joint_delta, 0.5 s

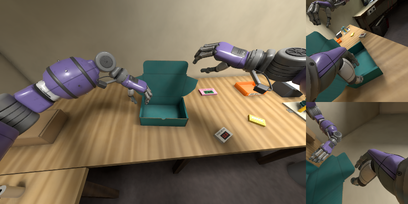R joints 121 76 -98 108 -11 22 79, 551 -189 282, 60 46 -66, 20 71 67, 35, tips 15 22 124, 21 72 125, 4 72 125, -13 73 122. L joints 93 39 -67 91 101 -69 -46, 510 59 117, 2 -6 -100, 1 100 -6, 36, tips 15 -21 124, 21 -72 125, 4 -72 125, -13 -73 122. Torso joints 440. Base. Head 0 46. Camera 163 0 474, 69 0 -72, 0 -100 0

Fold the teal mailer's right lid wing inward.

R381481602547873217038499t500500500 L500500500500500500500501t500500500i500500500m500500500r500500500 B500500500 E500500
